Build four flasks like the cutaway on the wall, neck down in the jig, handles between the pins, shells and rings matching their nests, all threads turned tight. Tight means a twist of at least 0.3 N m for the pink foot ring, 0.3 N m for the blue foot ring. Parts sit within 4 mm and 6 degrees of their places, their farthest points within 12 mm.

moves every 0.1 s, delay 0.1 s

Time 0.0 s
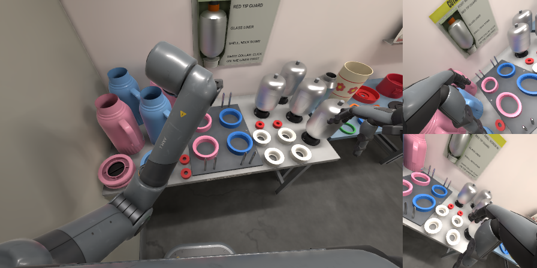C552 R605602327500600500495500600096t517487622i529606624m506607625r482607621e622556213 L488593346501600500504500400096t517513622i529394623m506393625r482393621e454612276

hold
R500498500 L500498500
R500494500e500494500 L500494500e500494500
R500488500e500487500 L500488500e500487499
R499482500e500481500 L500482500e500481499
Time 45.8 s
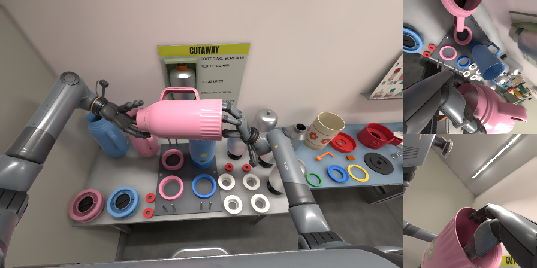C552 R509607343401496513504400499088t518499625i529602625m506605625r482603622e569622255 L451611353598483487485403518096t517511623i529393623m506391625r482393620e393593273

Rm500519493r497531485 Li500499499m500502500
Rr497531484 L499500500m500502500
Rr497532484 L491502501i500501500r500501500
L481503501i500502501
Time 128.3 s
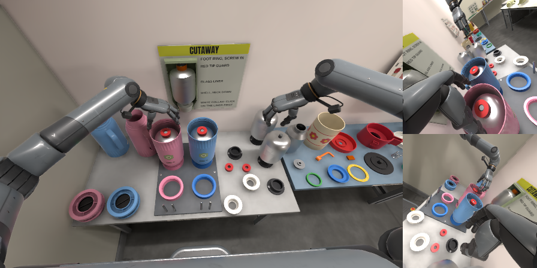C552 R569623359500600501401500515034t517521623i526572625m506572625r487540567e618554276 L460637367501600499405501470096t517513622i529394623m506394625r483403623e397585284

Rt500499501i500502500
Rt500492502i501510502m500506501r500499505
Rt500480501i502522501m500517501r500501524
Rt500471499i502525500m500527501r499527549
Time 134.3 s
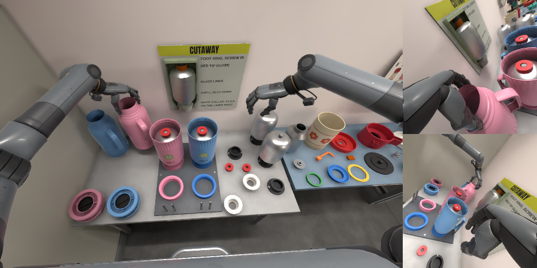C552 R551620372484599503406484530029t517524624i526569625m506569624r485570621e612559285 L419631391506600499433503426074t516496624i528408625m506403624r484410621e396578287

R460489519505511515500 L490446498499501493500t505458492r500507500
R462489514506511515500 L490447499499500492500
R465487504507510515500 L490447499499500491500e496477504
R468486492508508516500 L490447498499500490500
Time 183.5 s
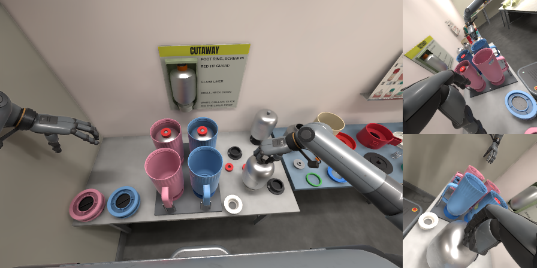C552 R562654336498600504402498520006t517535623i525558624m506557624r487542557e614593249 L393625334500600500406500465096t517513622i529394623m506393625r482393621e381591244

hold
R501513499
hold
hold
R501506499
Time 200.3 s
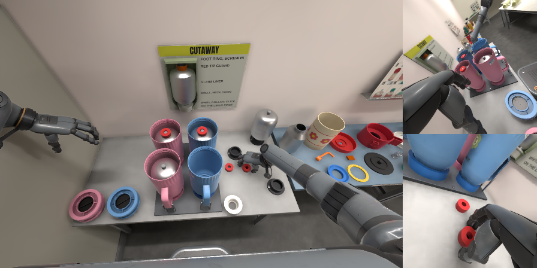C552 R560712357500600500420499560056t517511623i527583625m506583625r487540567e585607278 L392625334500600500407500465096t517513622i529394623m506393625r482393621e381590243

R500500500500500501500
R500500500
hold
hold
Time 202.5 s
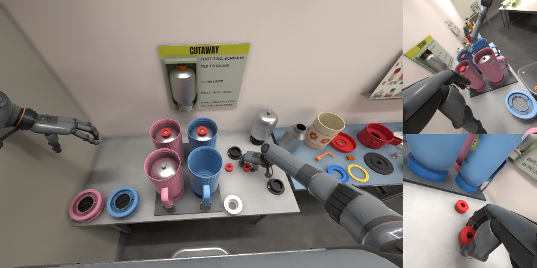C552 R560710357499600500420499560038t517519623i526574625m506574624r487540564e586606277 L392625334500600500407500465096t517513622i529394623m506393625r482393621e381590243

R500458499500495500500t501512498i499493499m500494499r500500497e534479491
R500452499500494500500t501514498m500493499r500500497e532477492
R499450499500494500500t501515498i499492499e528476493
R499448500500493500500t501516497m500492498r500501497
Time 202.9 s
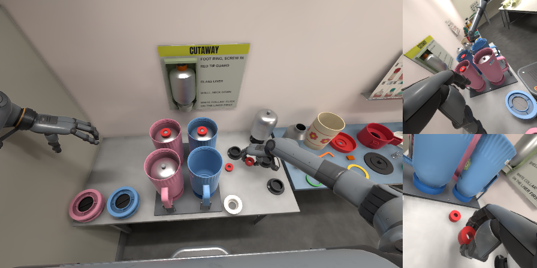C552 R560691357500600501416499554038t517519623i526574625m506573625r487540560e600598273 L392625334500600500406500465096t517513622i529394623m506393625r482393621e380591243

R497448500500493500500
R494448499500493501500
R490450497499493501500r500501499
R484451495499493500500
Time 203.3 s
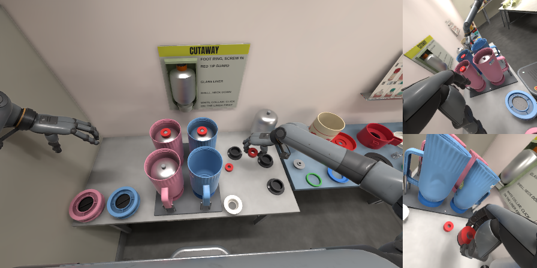C552 R558669356500600501411499545038t516519623i526574625m506573625r487541557e609588270 L392625334500600500406500465096t517513622i529394623m506393625r482393621e380591243

R479453494499493500500
R473458492500492500500
R467463490500492500500e502488508
R462467489499492501500e499491511
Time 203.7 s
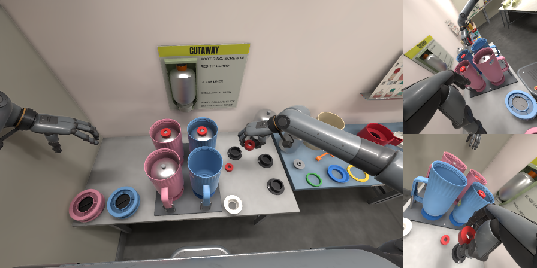C552 R548650353500600501406500535038t516519623i526574625m506573625r487542557e613580271 L392625334500600500406500465096t517513622i529394623m506393625r482393621e380590243

R458472488499492501500
R455478487500491500500
R453483486500491500500
R452486486500491501500
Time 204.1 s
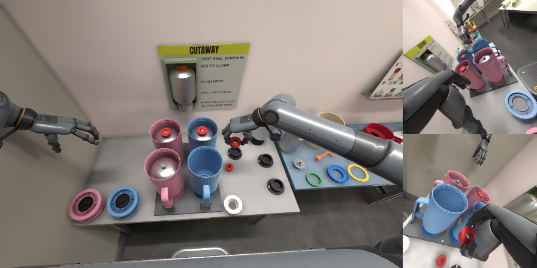C552 R529638348500600501403500523038t516519623i526574625m506573625r487542557e612578276 L392624334500600500406500465096t517513622i529394623m506393625r482393621e380590243

R451488486500491501500
R451490485500490500500
R451490485500490500500
R451490485500490500500
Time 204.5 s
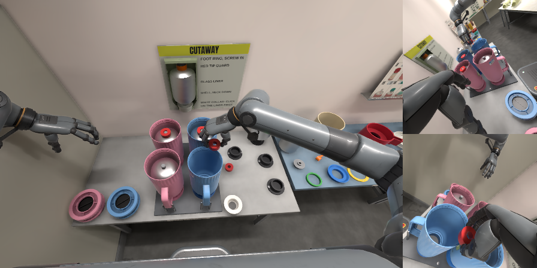C552 R508633341500600501400500508038t516519623i526574625m506573625r487542557e604582284 L392624334500600500406500465096t517513622i529394623m506393625r482393621e380590243

R451491485500490500500
R451492486500489500500
R451493486500489501500
R451496485500489501500
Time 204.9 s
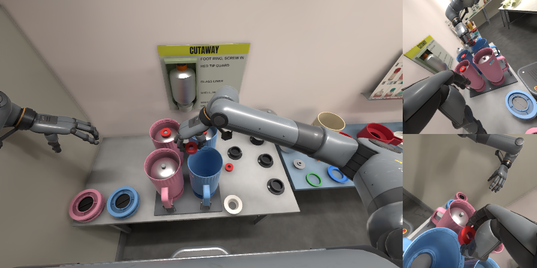C552 R487629335500600501400501492038t516519623i526574625m506573625r487542557e590586295 L392625334500600500406500465096t517513622i529394623m506393625r482393621e380590243

R451499485500488500500
R456506486500489500500
R463513488500490500500
R476516493500492501500
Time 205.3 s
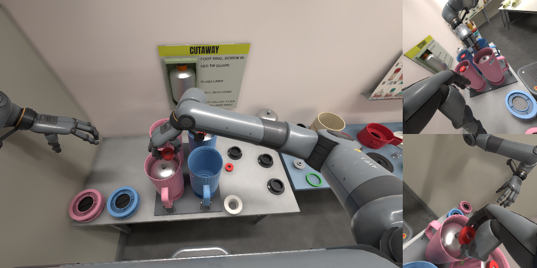C552 R467631329501600501403501476038t516519623i526574625m506573625r487542557e574587303 L393625334500600500406500465096t517513622i529394623m506393625r482393621e381590243

R489515497500495501500t503515497i499491498r500501499
R497511499500497501500
hold
hold
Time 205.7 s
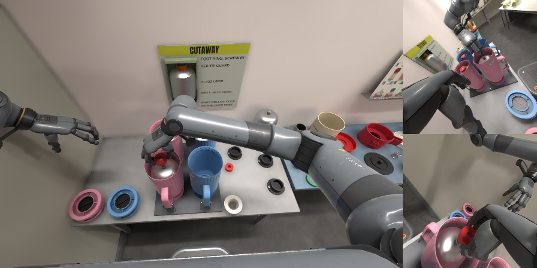C552 R462636328500600500405500469038t517519623i526573625m506573625r486543556e566589304 L392625334500600500406500465096t517513622i529394623m506393625r482393621e380590243

hold
hold
hold
hold
hold
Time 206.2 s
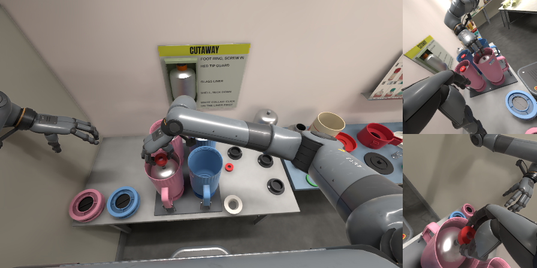C552 R462636328500600500405500469038t518519623i526573625m506573625r486543556e566589303 L392625334500600500407500465096t517513622i529394623m506393625r482393621e380590243

Rt501516497i499492499
hold
R500505500500500499500
R500509499
R500511499
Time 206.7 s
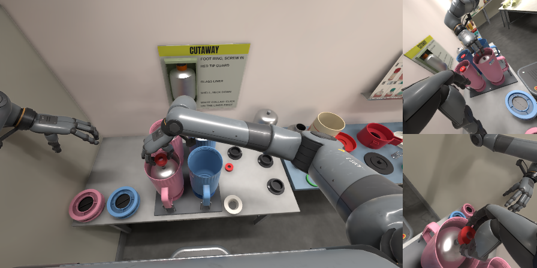C552 R462637328500600500405500469038t517519623i526574625m506573625r486543556e566589304 L392625334500600500406500465096t517513622i529394623m506393625r482393621e380590243

R501512500e500501499
R500513500
R500513500
R500514499
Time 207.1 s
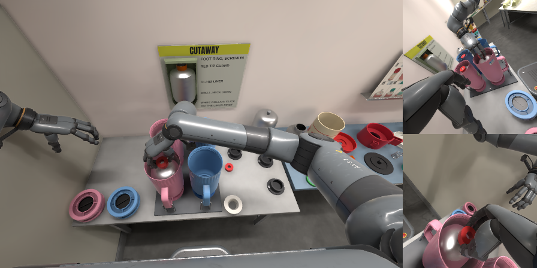C552 R462642328500600500405501469038t517519623i526574625m506573625r486543556e565591303 L392625334500600500406500465096t517513622i529394623m506393625r482393621e380590243

R500513500
R500510501
R500507501
hold
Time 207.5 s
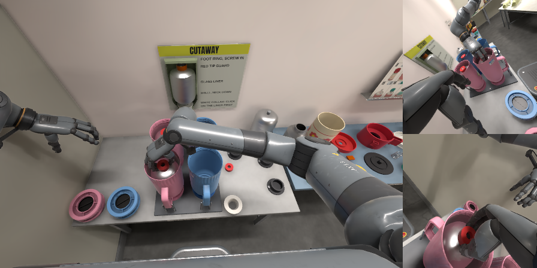C552 R462648328501600500405501469038t517519623i526574625m506573625r486543556e565592302 L392625334500600500407500465096t517513622i529394623m506393625r482393621e380590243

R500501500
Rt500516497
hold
hold
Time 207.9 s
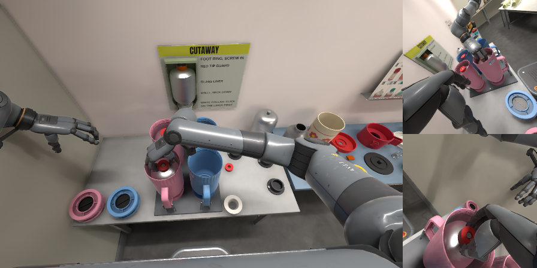C552 R462649328500600500405500469038t517519623i526574625m506573625r486543556e564593302 L392625334500600500407500465096t517513622i529394623m506393625r482393621e380590243

hold
Rt501513498i500493499m500494499
Rt500506499i500497499m500497499
Rt500499500i500501500m500501500
Rt500499500
Rt500498500i500502500m500502500
Rt500498500i500502500m500502500
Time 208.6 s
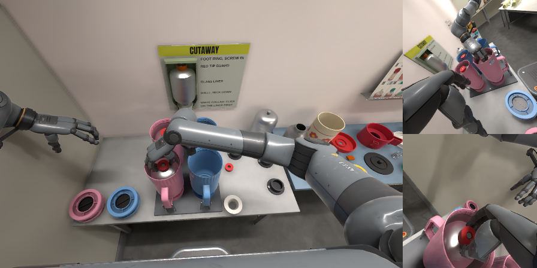C552 R462649328500600500405500469041t516517623i526575625m506574625r486543556e564593302 L392625334500600500406500465096t517513622i529394623m506393625r482393621e380590243

Rt500496500i500505500m500505500r500500501
Rt500495500i501506500m500506500r500499505
Rt501497500i500504500
Rr500499505
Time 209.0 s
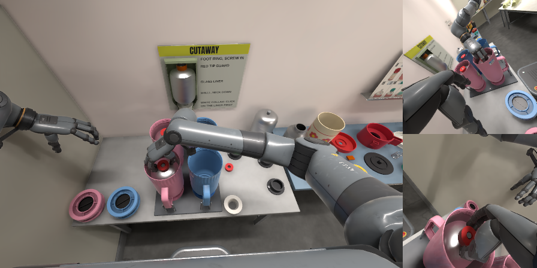C552 R462649328500600500405501469049t516514624i526579625m506579625r486543557e564593302 L392625334500600500406500465096t517513622i529394623m506393625r482393621e380590243

R500499500r500499505
R500491500r500499505
R500481500r500499504
R501474501500501500500
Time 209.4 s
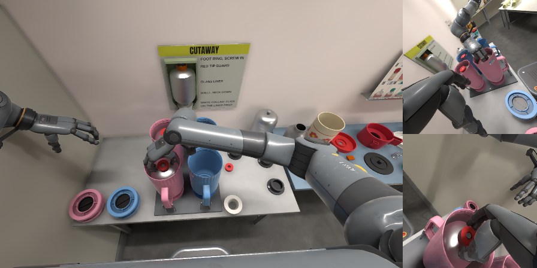C552 R462647328500600500405500469052t517513623i527581625m506581625r487541564e565592302 L392625334500600500406500465096t517513622i529394623m506393625r482393621e380590243

R504472502500503500500
R513476508500506500500
R525482516500510500500
R536489522499513500500
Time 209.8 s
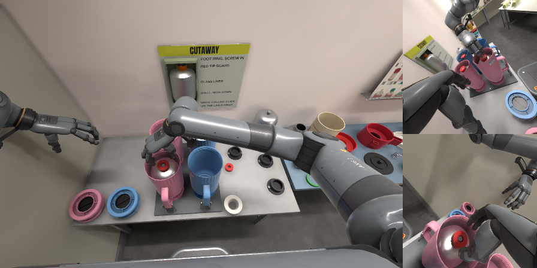C552 R464636330500600501404500473052t517513623i527581625m506581625r487541566e569589303 L393625334500600500407500465096t517513622i529394623m506393625r482393621e381590243

R542494526499515500500
R544498528500516500500
R544500528500516500500
R544501528500515499500
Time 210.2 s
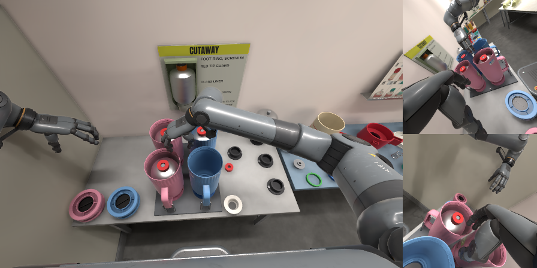C552 R481633340500600500400500495052t517513623i527581625m506581625r487541566e582587299 L392625334500600500407500465096t517513622i529394623m506393625r482393621e380590243

R544502528500515499500
R544503528500516500500
R545503528500516500500e522492488
R545503528500516500500
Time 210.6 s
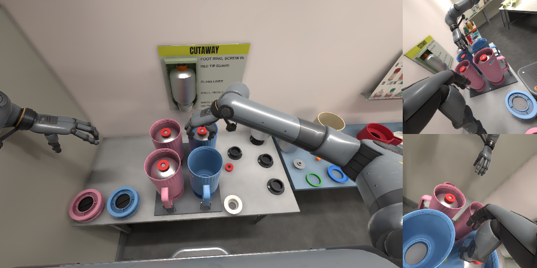C552 R500634352500600500402500518052t517513623i527581625m506581625r487541566e593586293 L392625334500600500407500465096t517513622i529394623m506393625r482393621e381590243

R544503529501516500500
R544503528501515499500
R544503528500515499500
R544503528500516500500
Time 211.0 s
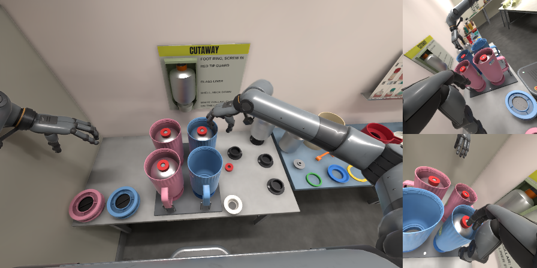C552 R520635365500600500409500541052t517512623i527581625m506581625r487541566e600583288 L392625334500600500407500465096t517513622i529394623m506393625r482393621e380590243

R544503528500516500500
R544503528500516500500
R544503528501516500500
R544503528501516499500
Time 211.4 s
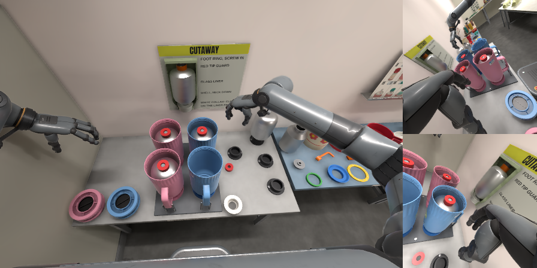C552 R539636377500600500421500562052t517512623i527581625m506581625r487541566e603581286 L392625334500600500407500465096t517513622i529394623m506393625r482393621e380590243

R544503528500515499500
R544503528500515500500
R543504528501516500500
R543506528501516499500e494496509
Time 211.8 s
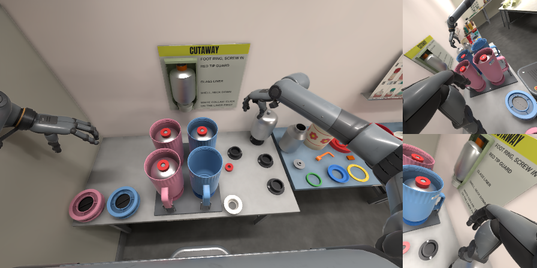C552 R559637389499600500438500578052t517513623i527581625m506581625r487541566e603580287 L392625334500600500407500465096t517513622i529394623m506393625r482393621e380590243

R543508527501516499500
R540510526501515500500
R535513522500513500500
R525514516500510499500
